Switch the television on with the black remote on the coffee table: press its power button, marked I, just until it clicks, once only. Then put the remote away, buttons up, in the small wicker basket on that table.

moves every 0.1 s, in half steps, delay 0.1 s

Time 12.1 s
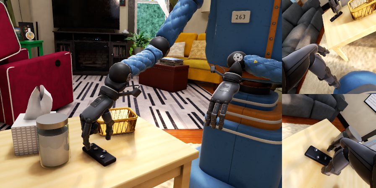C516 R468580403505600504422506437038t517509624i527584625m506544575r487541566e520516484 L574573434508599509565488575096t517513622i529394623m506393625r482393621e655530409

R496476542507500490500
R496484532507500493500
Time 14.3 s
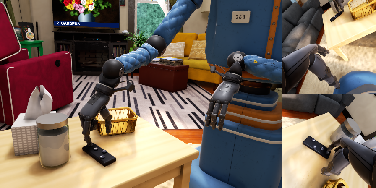C516 R467581410510599510426514434041t517507624i527587625m506544575r487541567e518515488 L574573434508599509565488575096t517513622i529394623m506393625r482393621e655530409

R511506443488500514500
R509508457491500511500
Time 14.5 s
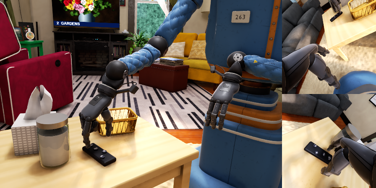C516 R468581404505600504426507434042t517507624i527588625m506544575r487541567e520516485 L574573434508599509565488575096t517513622i529394623m506393625r482393621e655530409

R504508475
R501506492
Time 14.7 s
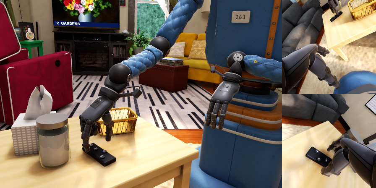C516 R468582399501600501425501433041t517507624i527586625m506544575r487541567e522517481 L574573434508599509565488575096t517513622i529394623m506393625r482393621e655530409

R500504500498500501500
hold
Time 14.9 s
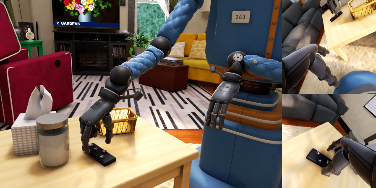C516 R468583398500600500425500433041t517507624i527586625m506544575r487541567e522516480 L574573434508599509565488575096t517513622i529394623m506393625r482393621e655530409

hold
hold
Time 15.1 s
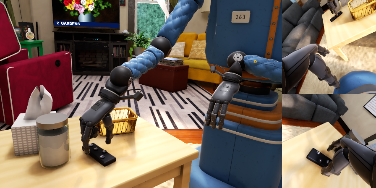C516 R468583398500600500425500433041t517507624i527586625m506544575r487541567e522517481 L574573434508599509565488575096t517513622i529394623m506393625r482393621e655530409

R502516499t500501500i500498500
R502530499
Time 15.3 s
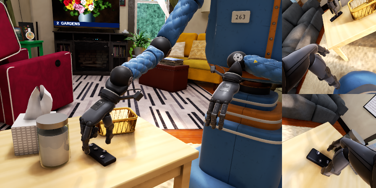C516 R468583398500600500425500433041t517507624i527586625m506544575r487541567e522517481 L574573434508599509565488575096t517513622i529394623m506393625r482393621e655530409

R502532499t500506500i499493500m500500498r500500498
R500524500t500502500i500498500m500500501r500499500
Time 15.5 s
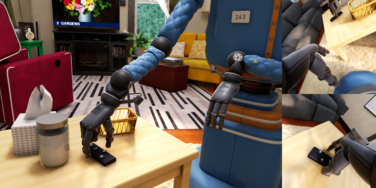C516 R469587398500600500425500433039t517508624i527584625m506544575r487541566e523516479 L574573434508599509565488575096t517513622i529394623m506393625r482393621e655530409

Rt500504500i500496500m500500499
Rt500499500i500501500m500500501r500500501
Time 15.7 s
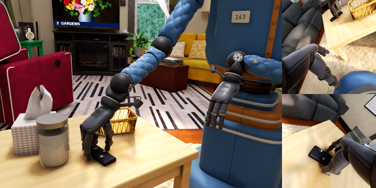C516 R468589398500600500425500433035t517511624i527581625m506544574r487540566e523516478 L574573434508599509565488575096t517513622i529394623m506393625r482393621e655530409

hold
Rt499500500i500497500
Rt500507500i499491500
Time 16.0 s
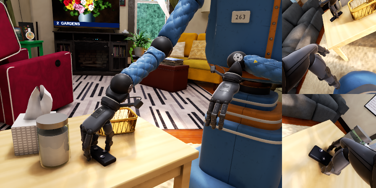C516 R469589398500600500425500433036t517510624i527582625m506544575r487540566e523516478 L574573434508599509565488575096t517513622i529394623m506393625r482393621e655530409

R500502500t500511500i499489500
Rt500511500i499494500
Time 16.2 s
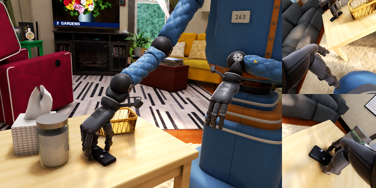C516 R469589398500600500425500433029t517514624i526576625m506544575r487540567e523516478 L574573434508599509565488575096t517513622i529394623m506393625r482393621e655530409

Rt501500500i500496499
Rt501505499i499490498m500500498r500500498
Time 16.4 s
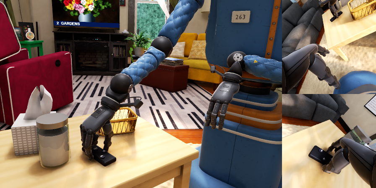C516 R468589398500600500425500433026t516517624i526575626m506544575r487540567e523516478 L574573434508599509565488575096t517513622i529394623m506393625r482393621e655530409

Rt502511498i499484496m500500497r500500497
Rt502515497m500500497r500500497
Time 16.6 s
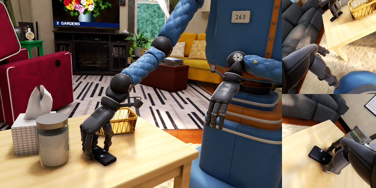C516 R468589398500600500425500433026t516515624i526573625m506544574r487540565e523516478 L574573434508599509565488575096t517513622i529394623m506393625r482393621e655530409

R502498499t502518497i499484496m500500497r500500497
R502480499m500500497r500500497
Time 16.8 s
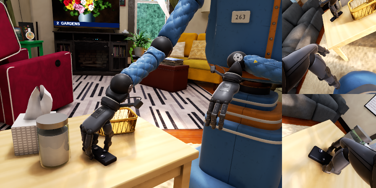C516 R469589398500600500425500433025t516516623i526572625m506544572r487540563e523516478 L574573434508599509565488575096t517513622i529394623m506393625r482393621e655530409

R500458500i499484496m500500497r500500497e483498524
R498446504500490500500m500500497r500500497
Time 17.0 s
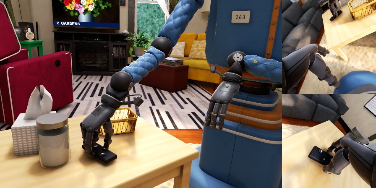C516 R469586398500600500425500434025t515516623i526572625m506544570r487540561e523517479 L574573434508599509565488575096t517513622i529394623m506393625r482393621e655530409

R500442510500476500500
R504446519500468500500m500500497r500501497
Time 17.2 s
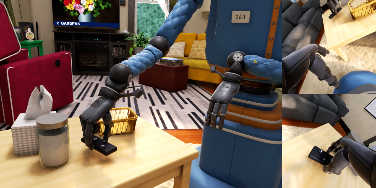C516 R468579398500600500429500429025t515516623i526572625m506544568r487540560e520516483 L574573434508599509565488575096t517513622i529394623m506393625r482393621e655530409

R507452530500466500500
R509462540500464500500m500500497
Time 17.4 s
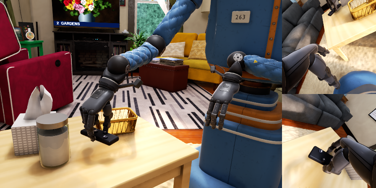C516 R469573401499600500439500421025t515516623i526572625m506544566r487541558e517515488 L574573434508599509565488575096t517513622i529394623m506393625r482393621e655530409

R509470547500462500500m500501498r500501499
R510482555500462500500
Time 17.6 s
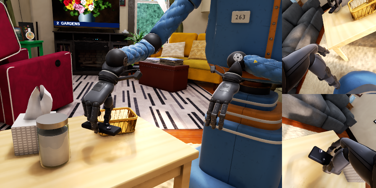C516 R470569406499600500451499413025t515516623i526572625m506544565r487541557e514513495 L574573434508599509565488575096t517513622i529394623m506393625r482393621e655530409

R509490557500464500500
R510496559500464500500
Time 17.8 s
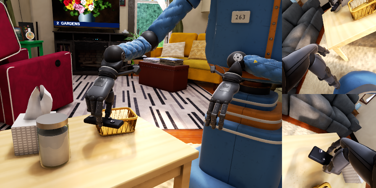C516 R471568412499600500464499407026t515516623i526572625m506545564r487542557e511511503 L574573434508599509565488575096t517513622i529394623m506393625r482393621e655530409

R509500557499464498500
R509502560500464497500
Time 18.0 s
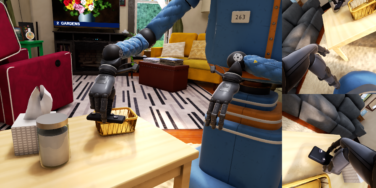C516 R472567418499600500477499403026t515516623i526572625m506545564r487542557e508508510 L574573434508599509565488575096t517513622i529394623m506393625r482393621e655530409

R510500559500464500500
R510500559500464500500
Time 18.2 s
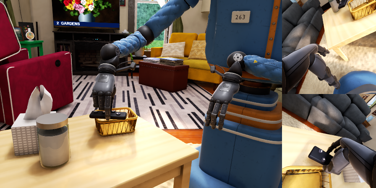C516 R473567425500600500491500400026t515516623i526572625m506545564r487542557e507505515 L574573434508599509565488575096t517513622i529394623m506393625r482393621e655530409

R509500557500464500500t504517497m500500499r500501500
R509502557500462500500
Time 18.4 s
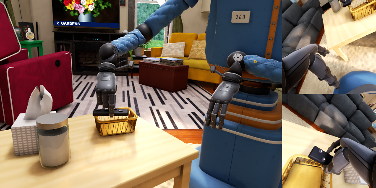C516 R474567432499600499504499400026t515516623i526572625m506545564r487542557e505502520 L574573434508599509565488575096t517513622i529394623m506393625r482393621e655530409

R511502556500464500500
R510506552502476499500
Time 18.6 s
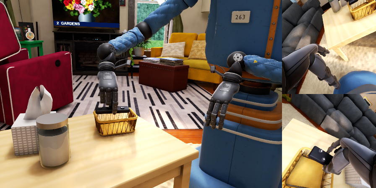C516 R475567438499600499519499402026t516516623i526572625m506545563r486543557e505500523 L574573434508599509565488575096t517513622i529394623m506393625r482393621e655530409

R508510541502488499500
R505510524
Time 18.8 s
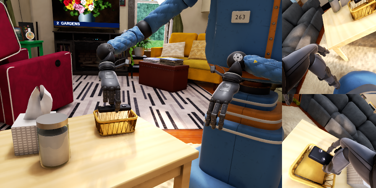C516 R476568443500600500526500403026t516516623i526572625m506545563r486543557e505498527 L574573434508599509565488575096t517513622i529394623m506393625r482393621e655530409

R500508507
hold
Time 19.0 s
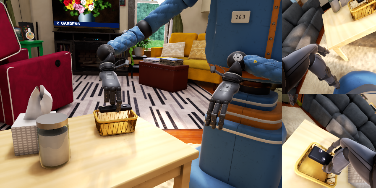C516 R477569445500600500527500404026t516516623i526572625m506545563r486543557e505498528 L574573434508599509565488575096t517513622i529394623m506393625r482393621e655530409

R502502499
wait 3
R502520503
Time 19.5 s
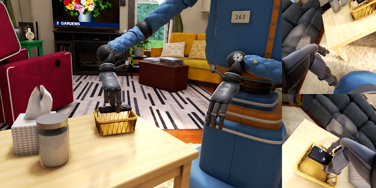C516 R477570445500600500527500404026t516516623i526572625m506545563r486543557e505498528 L574573434508599509565488575096t517513622i529394623m506393625r482393621e655530409

R502538503
R502550503
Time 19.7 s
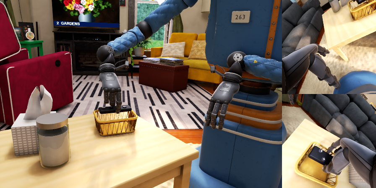C516 R477571446500600500527500404026t516516623i526572625m506545563r486543557e506499528 L574573434508599509565488575096t517513622i529394623m506393625r482393621e655530409

R500554500
R500552500
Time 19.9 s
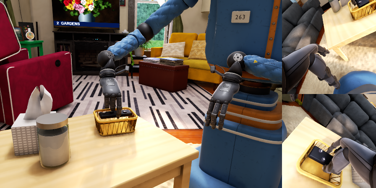C516 R477577446500600500527500404026t516516623i526572625m506545563r486543557e507502526 L574573434508599509565488575096t517513622i529394623m506393625r482393621e655530409

R500544500
R500534500
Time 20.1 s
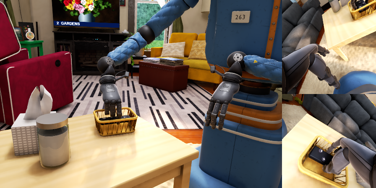C516 R477583446500600500527500404026t516516623i526572625m506545563r486543557e509505523 L574573434508599509565488575096t517513622i529394623m506393625r482393621e655530409

R502524499
R500512500t504516498
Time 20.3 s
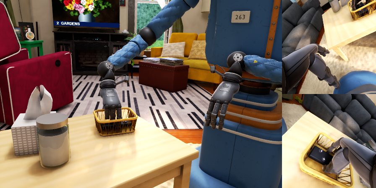C516 R477587446500600500527500404026t516516623i526572625m506545563r486543557e510506520 L574573434508599509565488575096t517513622i529394623m506393625r482393621e655530409

hold
hold
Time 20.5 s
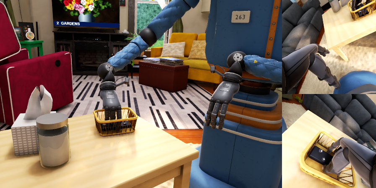C516 R477588446500600500527500404026t516516623i526572625m506545563r486543557e510507520 L574573434508599509565488575096t517513622i529394623m506393625r482393621e655530409

Rt503513498i499488497
Rt501504500i500496500
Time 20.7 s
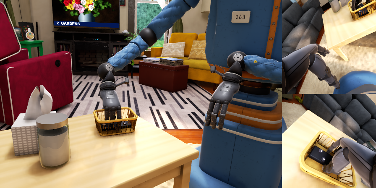C516 R477588446500600500527500404026t516515623i526572625m506545563r486543557e510507520 L574573434508599509565488575096t517513622i529394623m506393625r482393621e655530409

R501504502t500499500i500501500
Rt500499500i500501500
Rt500499500i500502500
Rt500498500i500503500
Rt500496500i500504500
Rt500496500i500504500
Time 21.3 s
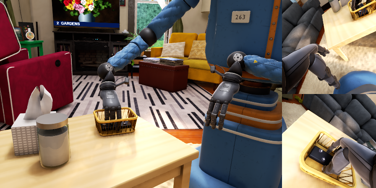C516 R477588446500600500527500404029t516514623i526574625m506545563r486543557e510507520 L574573434508599509565488575096t517513622i529394623m506393625r482393621e655530409

Rt500496500i500504500
Rt500496500
